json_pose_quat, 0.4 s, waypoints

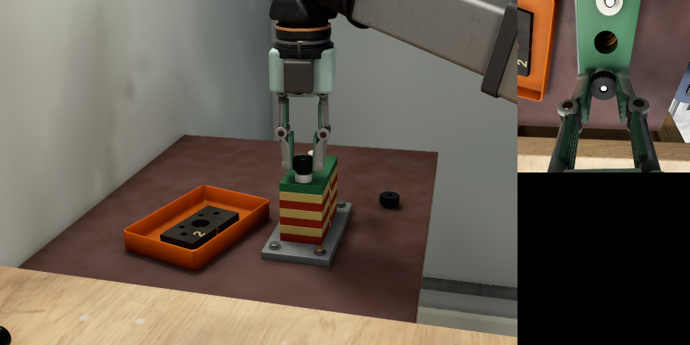R 674 -369 121, 0 0 -100, -99 -12 0, 24. Base. Camera 490 371 399, 29 -89 -36, -95 -30 -3
{"arm": {"position": [0.674, -0.369, 0.121], "rotation": [0.000, 0.747, -0.665, 0.002], "gripper": 0.024}, "base": [0.000, 0.000, 0.000]}

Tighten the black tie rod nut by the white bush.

{"arm": {"position": [0.674, -0.369, 0.120], "rotation": [0.001, 0.310, -0.951, 0.002], "gripper": 0.012}}
